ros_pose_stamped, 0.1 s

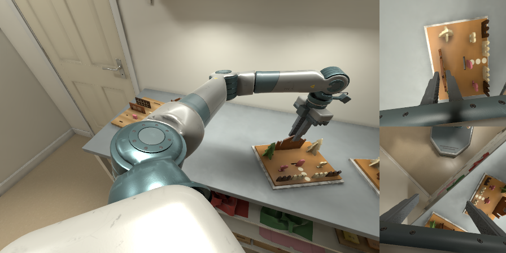R 601 -25 300, 0 0 -100, 0 100 0, 128. L 676 350 110, 0 -1 -100, -26 -96 1, 18. Base. Head 69 43. Camera 87 79 604, 26 68 -68, 93 -36 0
right_pose: {position: {x: 0.6009, y: -0.0246, z: 0.2999}, orientation: {x: -0.001, y: -1.000, z: 0.001, w: 0.001}}
right_gripper: {position: 0.1280}
left_pose: {position: {x: 0.6758, y: 0.3497, z: 0.1104}, orientation: {x: 0.991, y: -0.133, z: -0.001, w: 0.003}}
left_gripper: {position: 0.0184}
base: {forward: 0.0000, left: 0.0000, turn_left: 0.000}
head: {pan: 1.205, tilt: 0.751}

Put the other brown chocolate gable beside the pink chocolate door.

right_pose: {position: {x: 0.6009, y: -0.0246, z: 0.2999}, orientation: {x: -0.001, y: -1.000, z: 0.000, w: 0.000}}
left_pose: {position: {x: 0.6605, y: 0.3688, z: 0.1500}, orientation: {x: 0.990, y: -0.142, z: -0.001, w: 0.003}}
base: {forward: 0.0001, left: -0.0001, turn_left: 0.000}
